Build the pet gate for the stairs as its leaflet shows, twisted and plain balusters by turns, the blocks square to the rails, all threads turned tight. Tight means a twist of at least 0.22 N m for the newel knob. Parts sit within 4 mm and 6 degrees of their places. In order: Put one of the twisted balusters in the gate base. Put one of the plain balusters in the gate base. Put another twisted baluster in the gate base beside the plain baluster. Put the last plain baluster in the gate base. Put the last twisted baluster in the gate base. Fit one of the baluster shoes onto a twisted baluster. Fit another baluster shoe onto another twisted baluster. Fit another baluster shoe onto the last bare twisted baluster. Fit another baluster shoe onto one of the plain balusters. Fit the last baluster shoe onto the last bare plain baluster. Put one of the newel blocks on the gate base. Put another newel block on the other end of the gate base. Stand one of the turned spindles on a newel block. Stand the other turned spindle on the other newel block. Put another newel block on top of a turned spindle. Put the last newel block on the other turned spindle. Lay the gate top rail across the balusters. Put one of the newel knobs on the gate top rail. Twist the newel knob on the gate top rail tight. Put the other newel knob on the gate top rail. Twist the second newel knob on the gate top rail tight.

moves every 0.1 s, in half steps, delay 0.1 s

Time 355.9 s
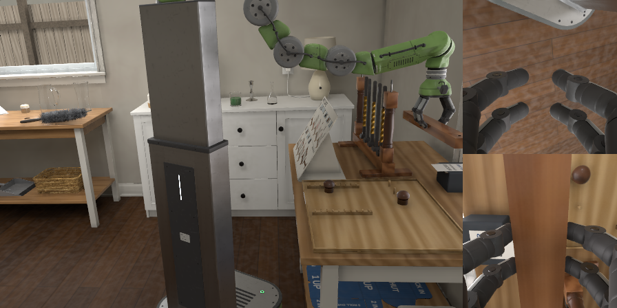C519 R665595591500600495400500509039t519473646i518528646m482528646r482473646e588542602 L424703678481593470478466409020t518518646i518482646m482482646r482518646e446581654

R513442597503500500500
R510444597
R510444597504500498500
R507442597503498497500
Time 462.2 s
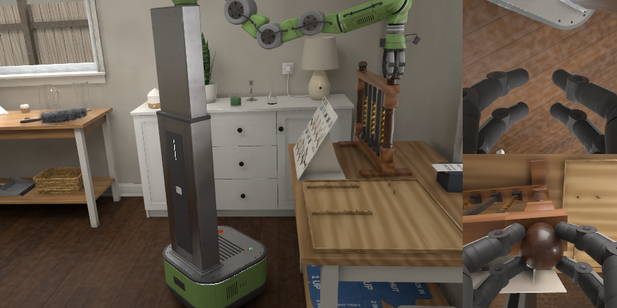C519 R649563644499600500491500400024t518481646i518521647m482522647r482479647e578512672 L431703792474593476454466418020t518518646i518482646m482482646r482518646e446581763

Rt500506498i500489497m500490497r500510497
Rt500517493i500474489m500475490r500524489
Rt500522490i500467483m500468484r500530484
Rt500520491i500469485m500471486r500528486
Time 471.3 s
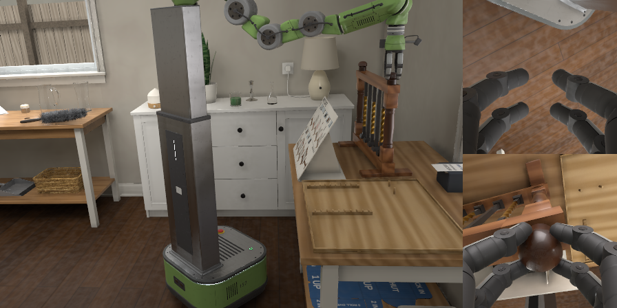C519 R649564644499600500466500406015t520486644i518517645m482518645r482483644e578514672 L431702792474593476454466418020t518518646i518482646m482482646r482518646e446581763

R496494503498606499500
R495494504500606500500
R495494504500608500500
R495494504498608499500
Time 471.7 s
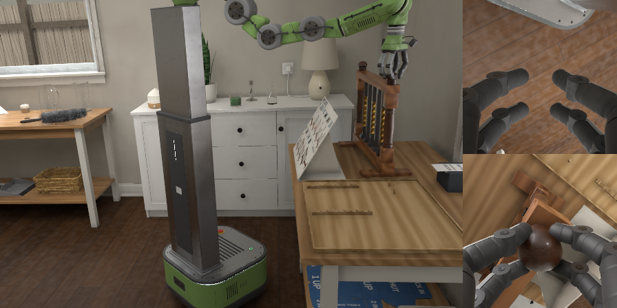C519 R649564644499600500410499455015t520486644i518517645m482518645r482483644e579518672 L431702792474593476454466418020t518518646i518482646m482482646r482518646e446581763

R495494504498606499500
R495494504498606499500
R497494505500608500500
R497494505500608500500
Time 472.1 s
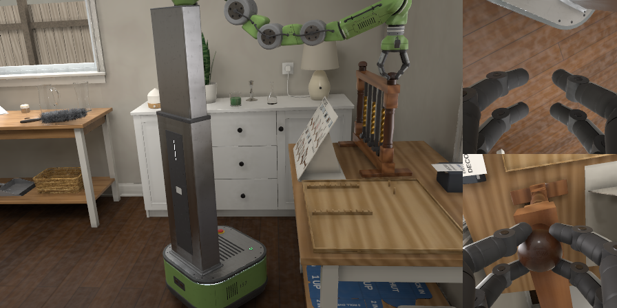C519 R649564644500600500405500531014t520486644i518516645m482517645r482483644e580522672 L431702792474593476454466418020t518518646i518482646m482482646r482518646e446581763

R497494505498608499500
R497494505498606499500e503500499
R498494504500606500500
R498494504500606500500e504496497
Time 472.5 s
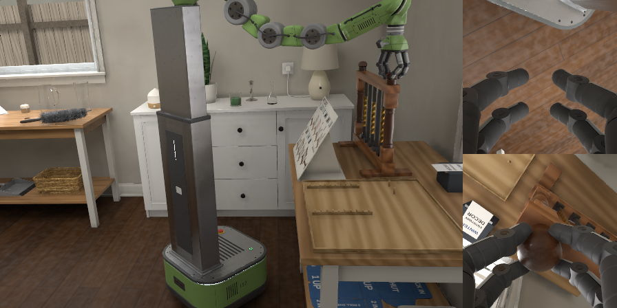C519 R648564644500600500454500589014t520486644i518516645m482517645r482483644e580525671 L431702792474593476454466418020t518518646i518482646m482482646r482518646e446581763

R498494504500594500500
R498494504500574500500
R498494504500562500500i501465480m501464479r501536479e502492501
R498494504500556500500i501465480m501464479r501536479 Le500502496
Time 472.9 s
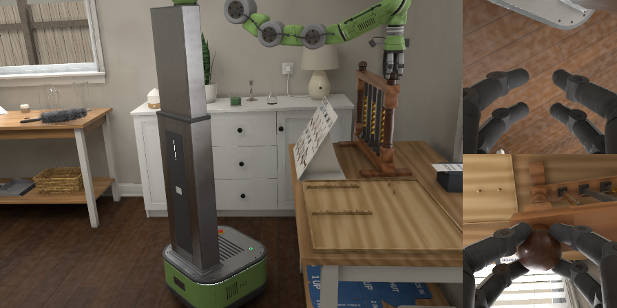C519 R648564644500600500519500598014t520486644i518516645m482517645r482483644e580525671 L431703792474593476454466418020t518518646i518482646m482482646r482518646e446581764

R498494504500556500500i501465480m501464479r501536479
R498494504500556500500i501465480m501464479r501536479e504496497
R498494504500556500500i501465480m501464479r501536479
R498494504500556500500i502466480m501464479r501536479
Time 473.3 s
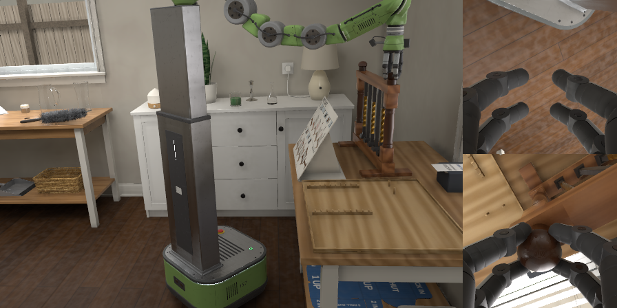C519 R648564644500600500555500583014t520486644i518516645m482517645r482483644e580525671 L431702792474593476454466418020t518518646i518482646m482482646r482518646e446581764

R498494504500548500500i502466480m502464479r502536479e500492500
R498494504500534500500i502466480m502464479r502536479 Le500502496
R496494503500524500500t498522489i502466480m502464479r502536479
R496494503500522500500i502466480m502464479r502536479
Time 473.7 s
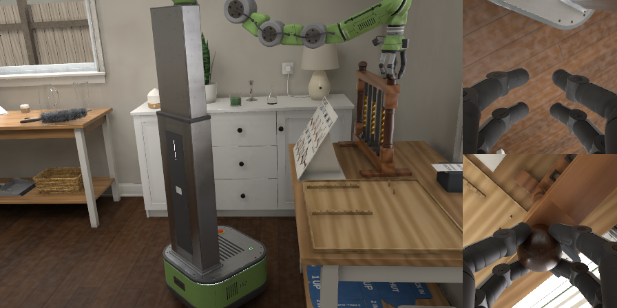C519 R649564644500600500578500562014t520485644i518516645m482517645r482483644e580524671 L431702792474593476454466418020t518518646i518482646m482482646r482518646e446580764

R498494504500522500500i502466480m502463479r502536479
R498494504500522500500i502466480m502464479r502536479
R496494503501522498500t498522488i502466480m502464479r502536479
R496498503500498500500i502466480m502464479r502536479
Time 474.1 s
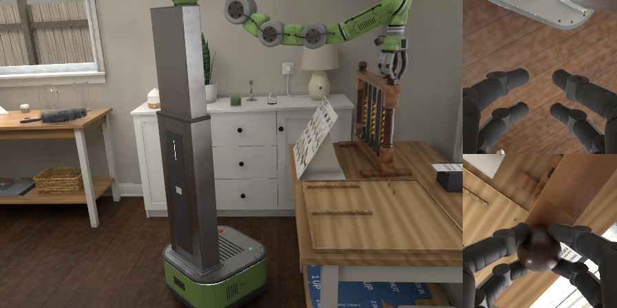C519 R649564644499600500586501551015t520485644i518516645m482517645r482483644e581525671 L431703792474593476454466418020t518518646i518482646m482482646r482518646e446581764

Ri502466480m502464479r502536479
Ri502466480m502464479r502536479
Ri502466480m502464479r502536479
Ri502466480m502464479r502536479
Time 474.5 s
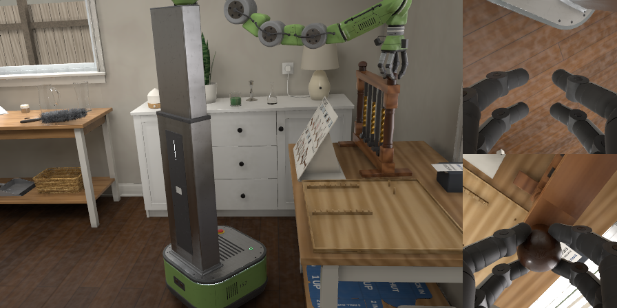C519 R649564644499600500585501553014t520485644i518516645m482517645r482483644e581525671 L431703792474593476454466418020t518518646i518482646m482482646r482518646e446581764

Ri502466480m502464479r502536479
R497496501500508500500i502466480m502464479r502536479
R497496501500516500500i502466480m502464479r502536479
R497496501500514500500i502466480m502464479r502536478
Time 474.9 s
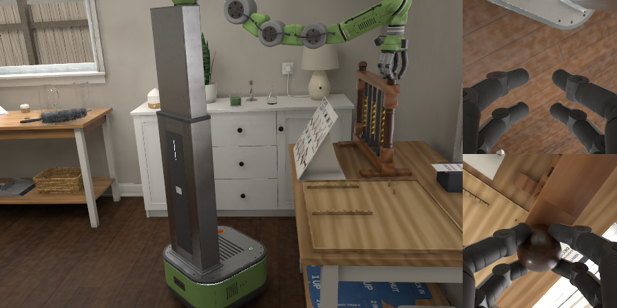C519 R649564644499600500587501550014t520485644i518516645m482517645r482483644e581525671 L431703792474593476454466418020t518518646i518482646m482482646r482518646e446581764

Ri502466480m502464479r502536478
Ri502466480m502464479r502536478
Ri503466480m502464479r502536478
Ri503466480m503464479r502536478
Ri503466480m503464479r503536478
Rt499518491i502472485m502470484r502530484
Rt499507498i501489496m501488496r501513496
Rt500499500i500500501m500500501r500500501
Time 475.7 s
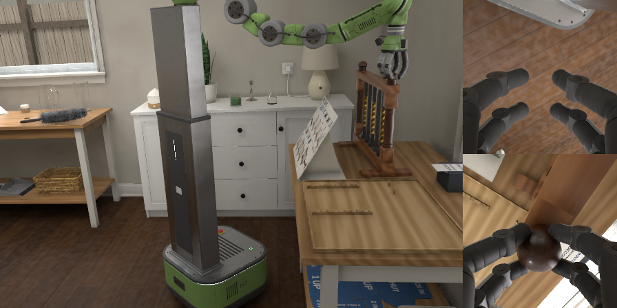C519 R649564644499600500588501547015t520485644i518516645m482517645r482483644e581525671 L431703792474593476454466418020t518518646i518482646m482482646r482518646e446581764

Rt500499500i500501500m500501500r500499500
Rt500499499i500502499m500501499r500499499
R496500500t500499499i500502499m500501499r500500499
Rt500495500i500506500m500504500r500497500
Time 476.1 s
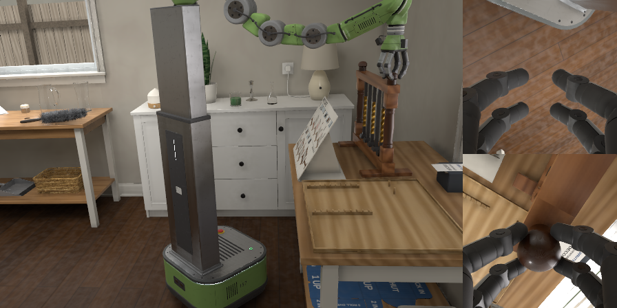C519 R649564644499600500589501546020t520482645i518518645m482520645r482479645e581525671 L431703792474593476454466418020t518518646i518482646m482482646r482518646e446581764

Rt499486501i500514501m500513501r500488500
Rt499477502i500522501m500519501r500479501
Rt499479501i500521501m500520501r500479501
Rt499484501i500518501m500517501r500483501
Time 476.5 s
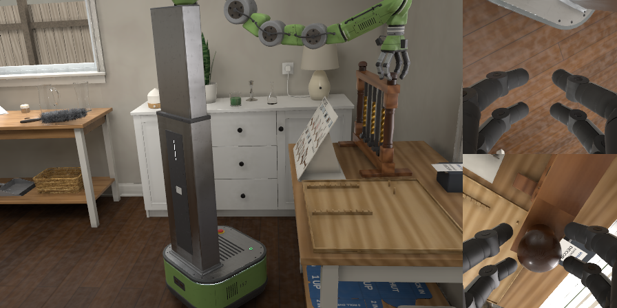C519 R649564644499600500589501546055t519464646i518534646m482534646r482465646e581525671 L431703792474593476454466418020t518518646i518482646m482482646r482518646e446581764

hold
Rm500506500
hold
R497496501t500499500
R497490501
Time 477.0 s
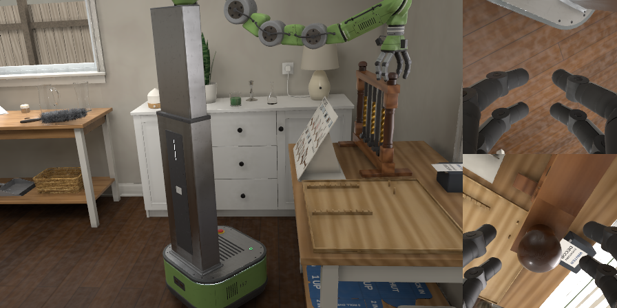C519 R649564644499600500589501546079t518453647i518548647m482548647r482452647e581525671 L431703792474593476454466418020t518518646i518482646m482482646r482518646e446581764

R496482500e498482499
R495468497e496470498 Le500500500
R492454494501502498500e497460496
R486448479500502496500e492456489 Le499504493
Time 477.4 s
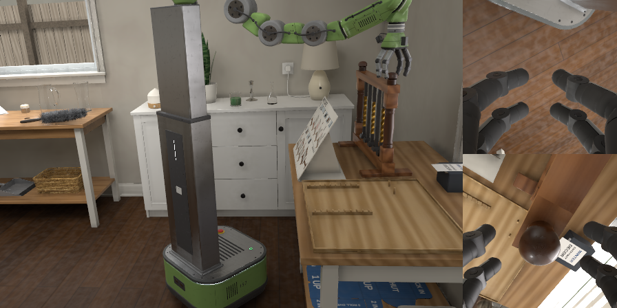C519 R649560644499600500589501546080t518452647i518548647m482548647r482452647e581521671 L431702792474593476454466418020t518518646i518482646m482482646r482518646e446580764

R480448460e485454481
R466466440500500496500e476464472
R458480424498500495500e472478467 Le499500497
R448512422497502501500
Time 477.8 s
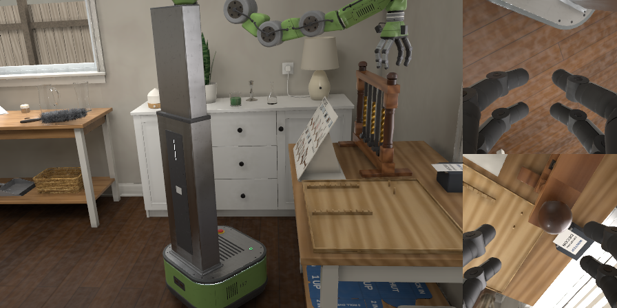C519 R645551636502600500589498545080t518452647i518548647m482548647r482452647e577512667 L431702792474593476454466418020t518518646i518482646m482482646r482518646e446580764

R445532427497502505500
R446550438498502508500
R446566452498500512500
R446576465499500515500
